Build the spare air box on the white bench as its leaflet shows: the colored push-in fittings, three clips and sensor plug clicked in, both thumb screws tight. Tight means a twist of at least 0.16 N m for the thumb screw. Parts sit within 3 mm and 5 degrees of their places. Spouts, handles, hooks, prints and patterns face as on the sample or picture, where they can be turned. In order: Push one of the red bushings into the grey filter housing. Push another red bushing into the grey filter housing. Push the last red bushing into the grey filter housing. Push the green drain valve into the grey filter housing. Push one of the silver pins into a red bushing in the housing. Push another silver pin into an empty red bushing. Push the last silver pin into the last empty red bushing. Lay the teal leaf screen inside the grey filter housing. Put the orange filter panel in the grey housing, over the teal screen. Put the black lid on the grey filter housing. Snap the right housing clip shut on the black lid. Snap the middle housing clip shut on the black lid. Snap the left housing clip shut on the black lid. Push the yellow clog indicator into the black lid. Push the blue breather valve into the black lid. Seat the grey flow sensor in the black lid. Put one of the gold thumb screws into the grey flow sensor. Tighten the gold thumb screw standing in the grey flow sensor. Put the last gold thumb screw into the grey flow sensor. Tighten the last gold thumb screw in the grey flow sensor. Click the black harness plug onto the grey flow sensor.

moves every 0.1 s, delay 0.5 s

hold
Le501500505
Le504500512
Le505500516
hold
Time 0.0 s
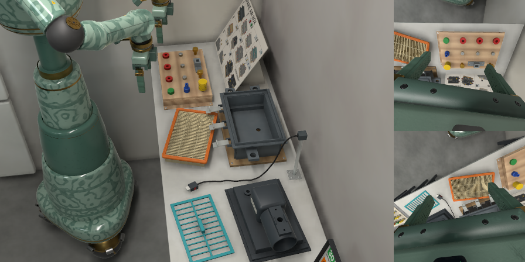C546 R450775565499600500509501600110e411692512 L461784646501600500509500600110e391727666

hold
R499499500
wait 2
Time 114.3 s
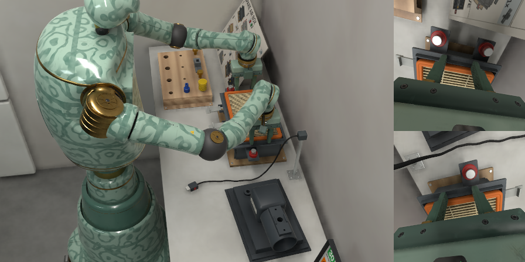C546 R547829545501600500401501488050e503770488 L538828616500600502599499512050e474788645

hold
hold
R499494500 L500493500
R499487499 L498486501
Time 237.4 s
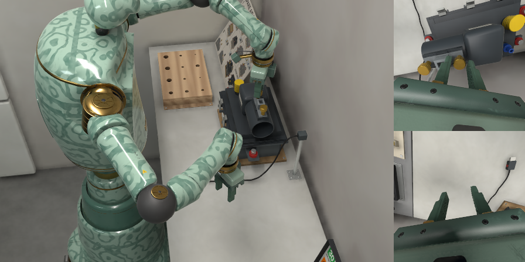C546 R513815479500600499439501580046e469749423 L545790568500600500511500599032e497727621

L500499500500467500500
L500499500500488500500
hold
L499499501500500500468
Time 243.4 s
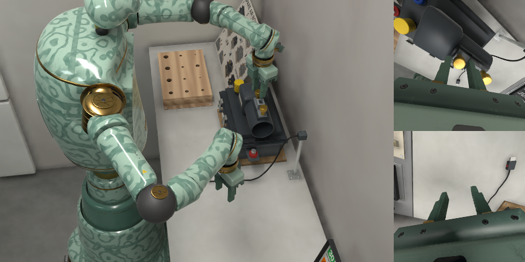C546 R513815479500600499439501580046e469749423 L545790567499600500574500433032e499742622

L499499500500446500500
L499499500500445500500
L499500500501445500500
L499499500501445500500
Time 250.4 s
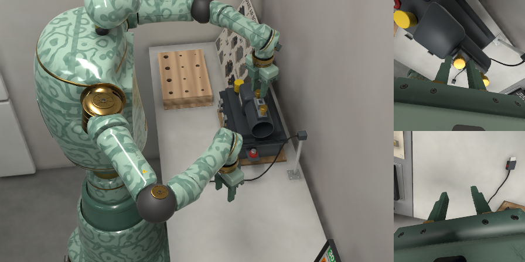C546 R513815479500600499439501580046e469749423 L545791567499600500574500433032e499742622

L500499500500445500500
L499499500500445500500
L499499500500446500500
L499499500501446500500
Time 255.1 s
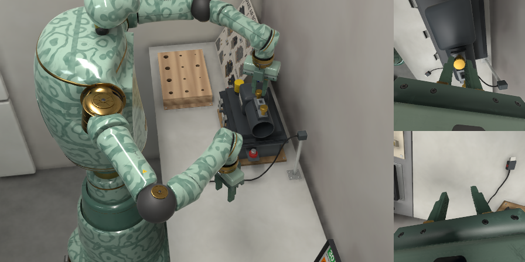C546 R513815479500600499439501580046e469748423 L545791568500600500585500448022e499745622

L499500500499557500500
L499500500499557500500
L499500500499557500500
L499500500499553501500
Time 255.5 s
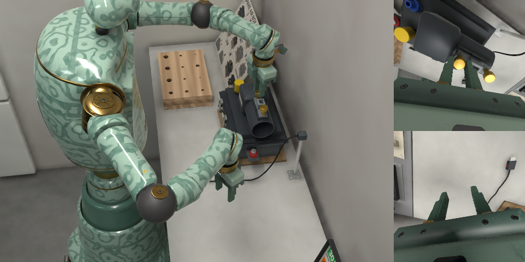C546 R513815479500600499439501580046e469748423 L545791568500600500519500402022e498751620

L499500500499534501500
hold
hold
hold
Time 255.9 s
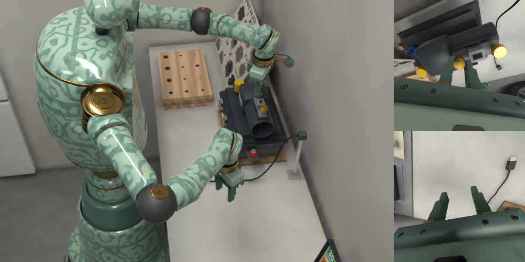C546 R513815479500600499439501580046e469748423 L545791567500600501440501420022e498756618

L499500500499500501510
hold
hold
L500500500500500500500
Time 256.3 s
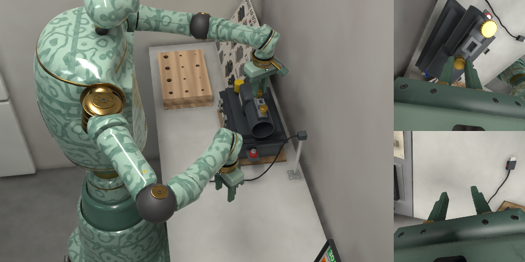C546 R513815479500600499439501580046e469748423 L545791567500600501414500450022e497758617

L500499500500488500500
L499499500500467500500
L499499501500452500500
L499500500501446500500
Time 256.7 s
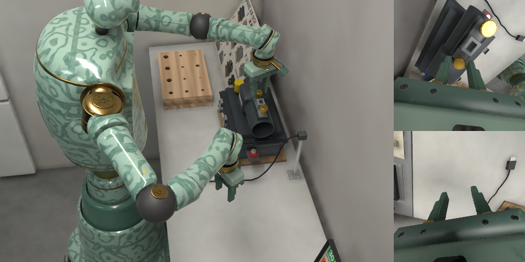C546 R513815479500600499439501580046e469748423 L545791567499600500414499450032e497758617

L500499500501445500500
L500499500500445500500
L499499500500446500500
L499499500500446500500
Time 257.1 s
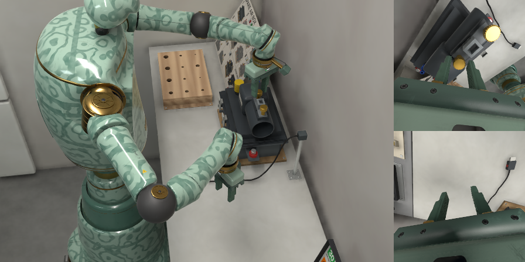C546 R513815479500600499439501580046e469748423 L545791567499600500440499420032e498755619

L500499500501445500500
L500500500501445500500
L499500500500446500500
L499499500500446500500
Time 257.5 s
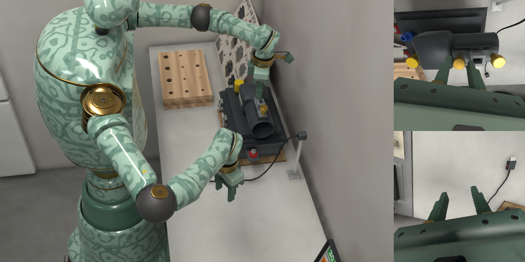C546 R513815479500600499439501580046e469748423 L545791567499600500506500400032e498749621

L499499501500446500500
L500499500501445500500
L500499500501445500500
L499499500500445500500
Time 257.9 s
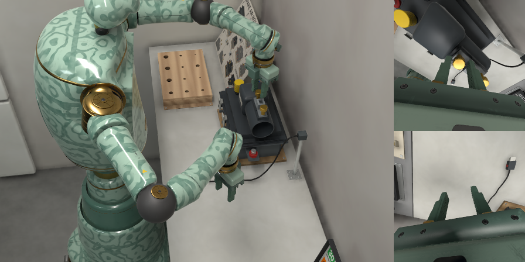C546 R513815479500600499439501580046e469748423 L545791567499600500575501434032e499743622

L499499501500445500500
L499499501500446500500
L500499500500446500500
L500499499500445500500
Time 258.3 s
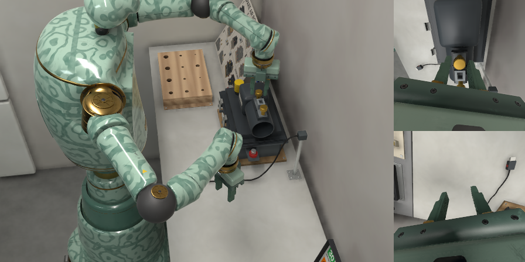C546 R513815479500600499439501580046e469748423 L545791567500600500600500506032e498737622

L499500500500445500500
L499500500500446500500
L499499500501446500500
L499499500501446500500
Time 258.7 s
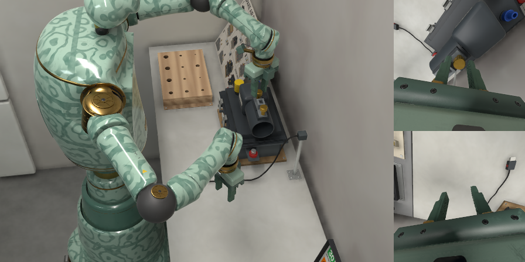C546 R513815479500600499439501580046e469748423 L545791568500600500558500582032e498731622

L500499500500446500500
L500499500500446500500e496483492
L500499500500457500500
L499499500500478500500
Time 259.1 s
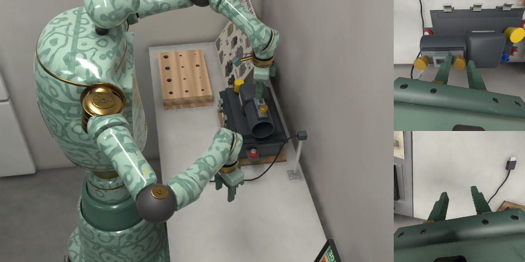C546 R513815479500600499439501580046e469748423 L545791568500600500482500598032e497726620

L499500500
hold
L500500501500501500468
hold
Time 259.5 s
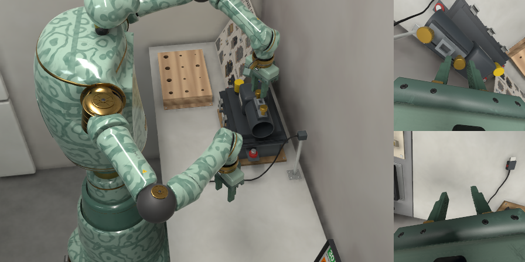C546 R513815479500600499439501580046e469748423 L545791568499600500424499566032e496719617

L499499500
hold
hold
hold
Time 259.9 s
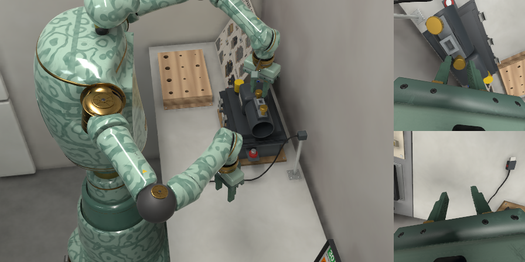C546 R513815479500600499439501580046e469748423 L545791568499600500418499557032e496719617

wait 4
L498499500500511500500
L498499500500524500500
L499499500500538500500
L499499500499548500500
L499499500499553500500
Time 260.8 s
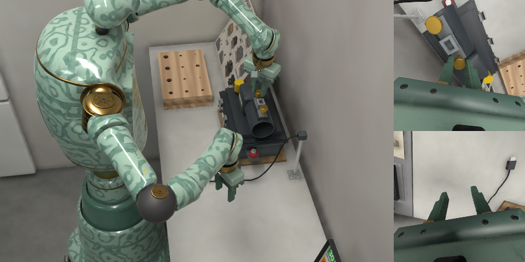C546 R513815479500600499439501580046e469748423 L545791568499600500418499557022e496719617

L499499500499553500500
L499499500499554500500
L499499500499555500500
L499499500499554500500
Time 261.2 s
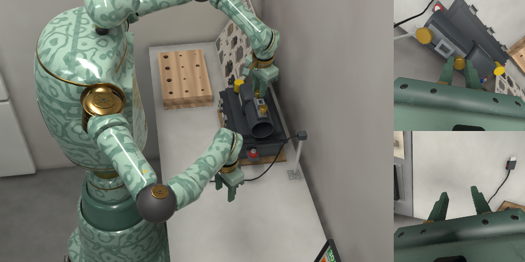C546 R513815479500600499439501580046e469748423 L545791568500600501465499594022e497723619

L499499500499554501500
L499499500499555501500e501512502
L499499500499555501500
L499499500499554501500
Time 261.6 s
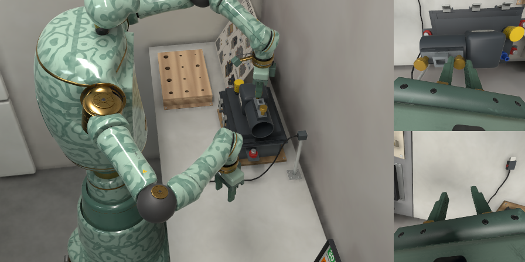C546 R513815479500600499439501580046e469748423 L545791568500600501532499595022e498730622

L499499500499555501500
L499499500499555501500
L499499500499554501500
L499499500499555500500
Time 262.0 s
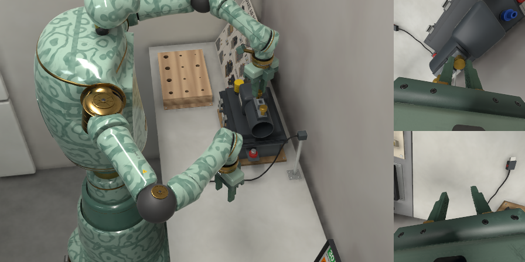C546 R513815479500600499439501580046e469749423 L545791568500600501594500534022e498735622

L499499500499555500500
L499499500500556500500
L499499500500556500500
L499499500500556500500
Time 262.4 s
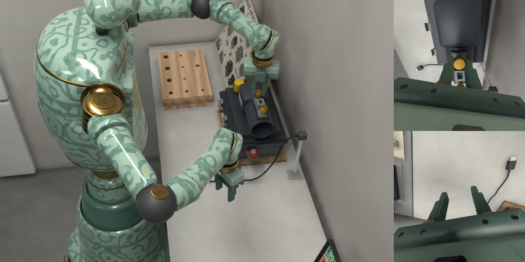C546 R513815479500600499439501580046e469749423 L545791568499600500591501458022e499742622

L499499500500556500500
L499500500500556500500
L499500500499556500500
L499500500499556500500
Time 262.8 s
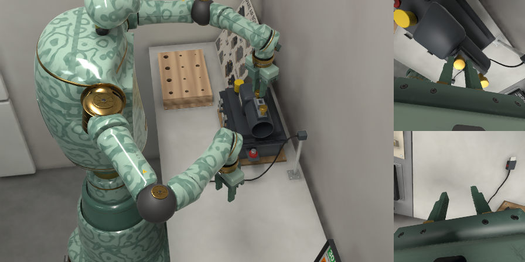C546 R513815479500600499439501580046e469749423 L545791568499600500543500410023e499747621

L499500500499552500500
L500500500500534500500
L500500500500514500500
hold
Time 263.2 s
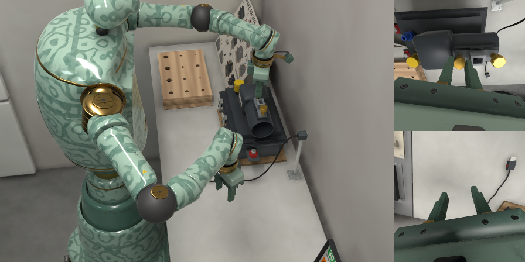C546 R513815479500600499439501580046e469749423 L545791567499600500466500406023e498753620

hold
L499500500499512500500
L499500500499523500500
L499500500499531500500
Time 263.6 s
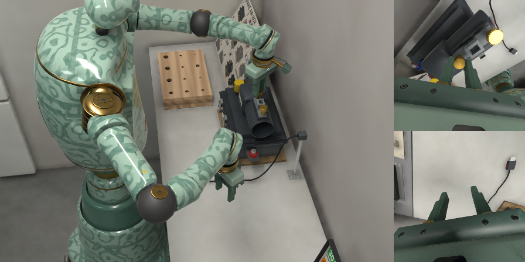C546 R513815479500600499439501580046e469749423 L545791567499600501426500433022e498756618

L500500500499534500500
L499500500500536500500
L499500500500533500500
L499500500500521500500
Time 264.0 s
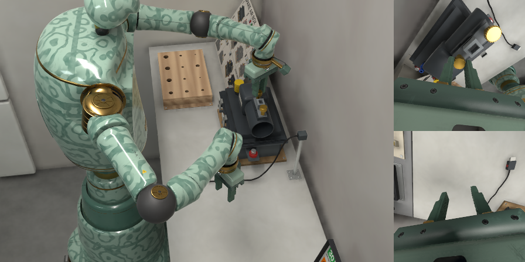C546 R513815479500600499439501580046e469749423 L545791567500600501416500445022e498757618

L499500500500510500500
hold
hold
L500500500499500501512
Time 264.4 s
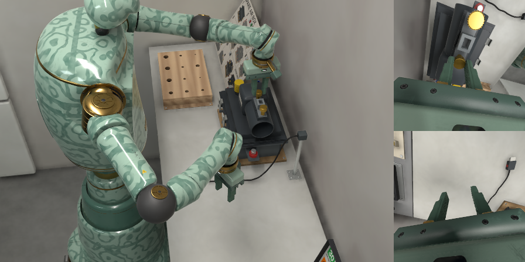C546 R513815479500600499439501580046e469749423 L545791567500600500401500489023e497760616

hold
hold
hold
L499499500500497500500
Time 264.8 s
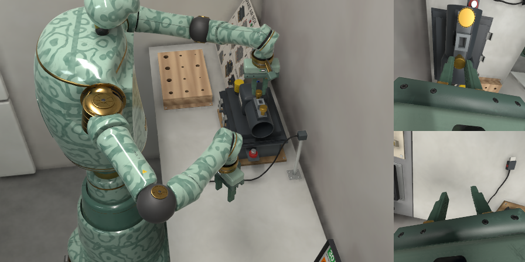C546 R513815479500600499439501580046e469749423 L545791567500600501400500497024e497761616

L499499500501477500500e500497502
L499499500501456500500
L500500500501445500500
L500500501500443500500
L499499501500443500500
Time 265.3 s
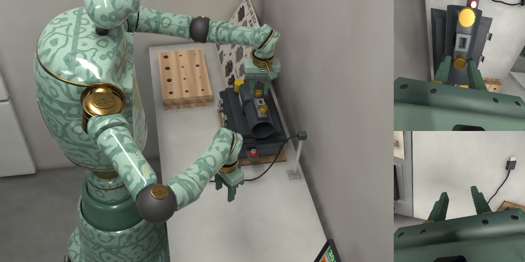C546 R513815479500600499439501580046e469749423 L545791567499600500400499496034e497761616

L499499500500446500500
L500499500500465500500
hold
L499499500500498500500
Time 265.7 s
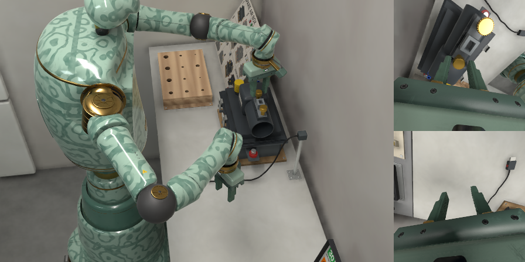C546 R513815479500600499439501580046e469749423 L545791567499600501421500439034e498756618

hold
hold
R497502503499500501500 L499491501
R495506508498501503500 L499484502500499500500
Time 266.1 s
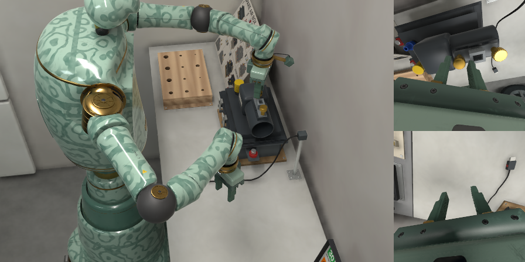C546 R513815479500600499439501580046e469749423 L545791567499600500471500404034e498752620

R490511515496502506500 L495483508500493500500
R486516521494502509500 L491487515500487500500
R482521528492502512500 L487490520500483500500
R479524533490503514500 L487491522500481500500
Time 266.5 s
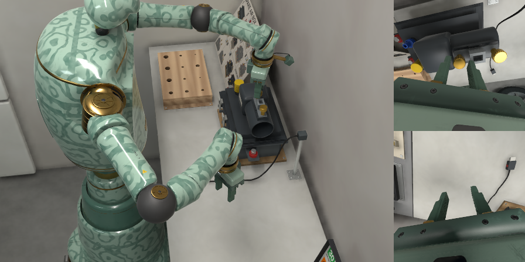C546 R513815479500600499440501580046e470749423 L545791567499600500471500404034e498751620

R477525534490504515500 L487492522500481500500
R476526535490504515500 L487492522500481501500
R477525534490503515500 L486492521500481501500
R477525535490503515500 L486492521501481500500
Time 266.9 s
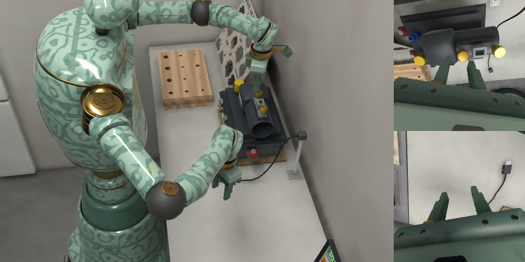C546 R508820486490599493441500581046e480752431 L542784572500600500484500401034e498746627

R477524535491503515500 L486494521501481500500
R478523533491503514500 L486496521500482501500
R483523526493503511500 L487498521500481501500
R489520517496502507500 L487499521500481500500e487498522
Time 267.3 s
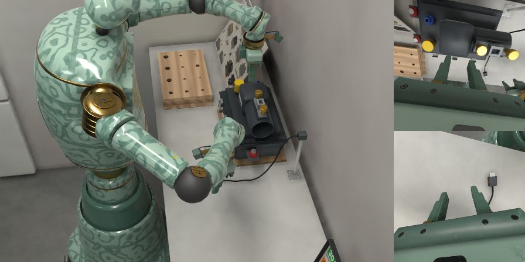C546 R499831500468592479446500584046e495758450 L537781581500600500512500401034e494741639

R494512508 L487502520500481500500
L487504520500482500500
L487507520500482501500
R500500500500500500500 L487508520500481501500
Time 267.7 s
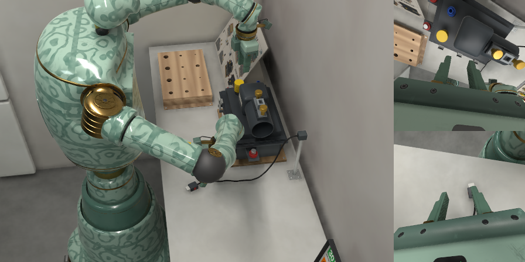C546 R491841514448580469449501586046e502767471 L531779590500600500538500408034e490737648

L487510520501481500500
L487510520501481500500
L487510520500481500500
L487511520500481500500
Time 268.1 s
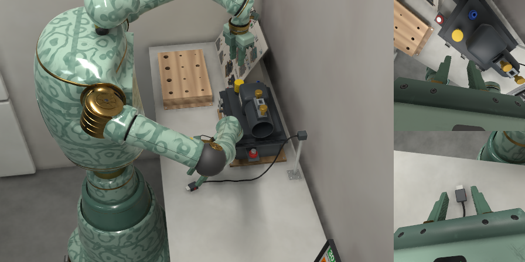C546 R489846517444577468450501587046e501769474 L526781598500600500562500422034e484737657

L487511520500482500500
L488511520500482501500
L488511520500481501500
L487511520501481500500
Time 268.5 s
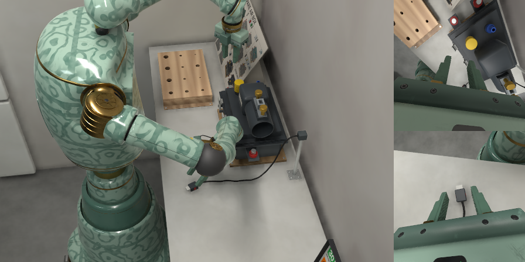C546 R489846517444576468450501587046e501769474 L521785607500600500581500442034e477738665

L487510520501481500500
L487510520500481500500
L487511520500481500500
L487511520500481500500
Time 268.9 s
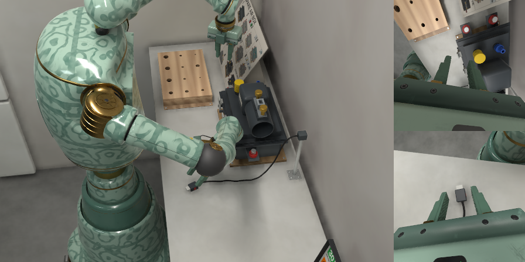C546 R489846517444577468450501587046e501769474 L516790615500600500594500466034e470739672

L487511520500482500500
L487511520500481500500
L487511520500481500500
L488510519501482500500
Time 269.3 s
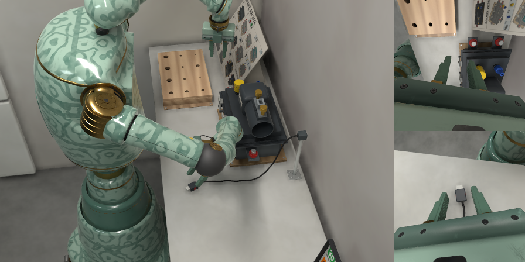C546 R489846517444577468450501587046e501769474 L511794624500600500600500494034e461741678

L489509518501483500500
L490508515500486500500
L493506511500490500500
L496503506500494500500
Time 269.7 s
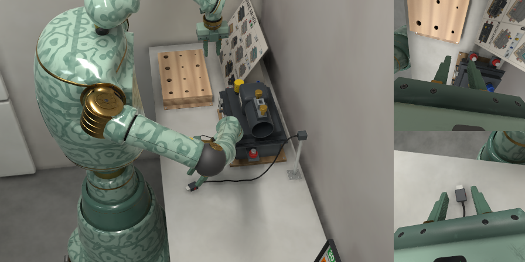C546 R489846517444577468450501587046e501769474 L505799632500600500598500521034e452742682

L498501503500497500500
hold
hold
hold
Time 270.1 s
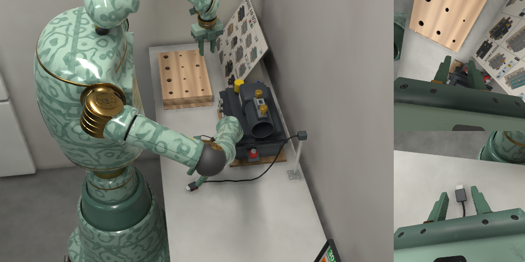C546 R489846517444577468450501587046e501769474 L501803639500600500590500543034e445743685

hold
hold
L501500499
hold
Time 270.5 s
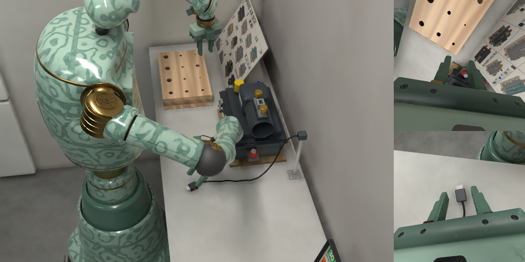C546 R489846517444577468450501587046e501769474 L501804641500600500589500546034e444743685

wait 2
R500504500
R500509499
R499515499500501500500
R499517500
R500516500
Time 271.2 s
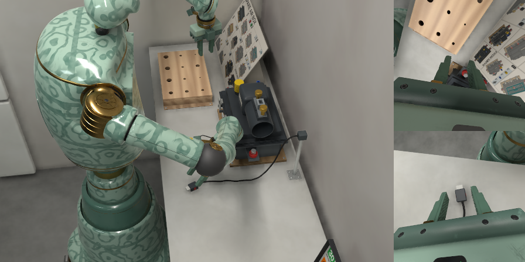C546 R489846517444577468450501587046e501769474 L501804640500600500589500546034e445743685

R500512500
hold
R500502499
R500500500
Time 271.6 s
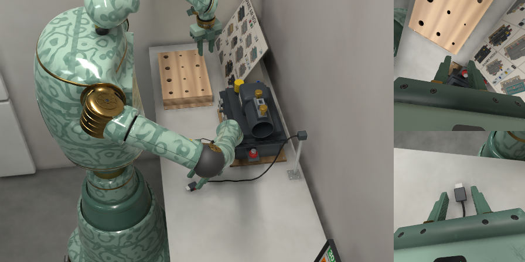C546 R489851517444576468451501587046e500773476 L501804640500600500589500546034e445743685

R499500500500500500460
R499499500500500500460
R500499500500500500462
hold
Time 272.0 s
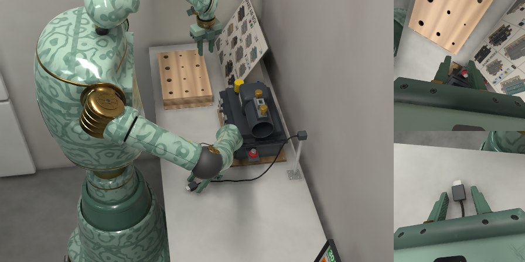C546 R489855517444577468451501587046e499775477 L501804640500600500589500546034e445743685

hold
hold
R499495500
R500489499500500499500
R502481498501501496500
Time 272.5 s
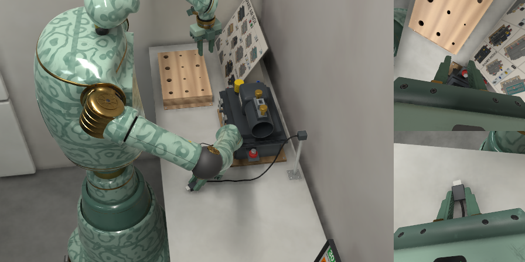C546 R489855517444576468451501587022e499775477 L501804640500600500589500546034e445743685

R504477496502502493500
R507474494504502488500
R509473492505503484500
R511473492506504483500e495480466
R512473492506504483500
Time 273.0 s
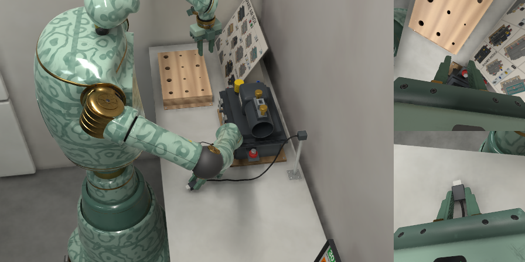C546 R489852517445577468451501587022e500772474 L501804640500600500589500546034e445743685

R513471494506503483500
R515468497506503482500
R518465501506504482500
R520463504506504482500
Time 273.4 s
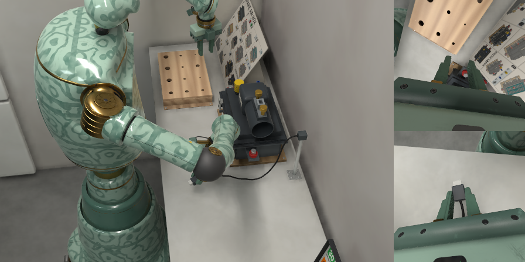C546 R492841514460588475455505589022e500763462 L501804640500600500589500546034e445743685

R523460507506503482500
R524458509506503482500
R525457510506504482500
R526457511506504482500
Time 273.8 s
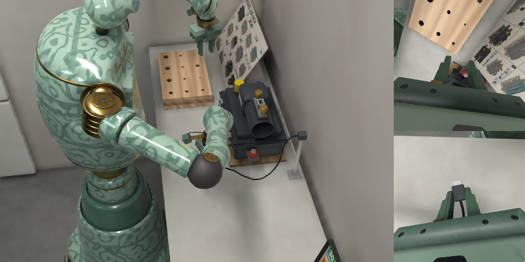C546 R498829512483597485461508592022e497753451 L501804640500600500589500546034e445743685

R526459514506503482500
R526461517506503482500e503485506
R527465523506503482500e507490514
R528470528506504482500
